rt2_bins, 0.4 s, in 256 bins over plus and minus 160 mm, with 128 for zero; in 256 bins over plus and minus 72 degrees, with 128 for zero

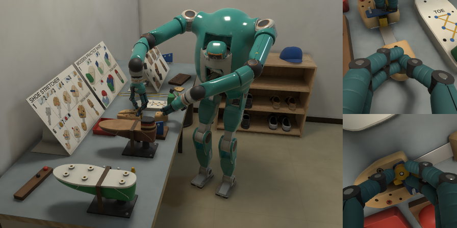R 589 -211 55, 0 1 -100, 4 100 1, 13, tips 0 -15 145, 12 14 146, -12 15 146. L 561 -70 61, 2 -79 -61, -100 -2 0, 0, tips 0 6 145, 12 -3 146, -12 -3 145. Base. Camera 1766 738 834, -74 -47 -48, -53 85 0

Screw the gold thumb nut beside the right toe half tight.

0 127 128 127 127 128 49 255 128 129 127 128 127 127 128 127 128 128 128 128 128 128 128 255 128 128 128 128 128 128 128 128 128 128 128 128
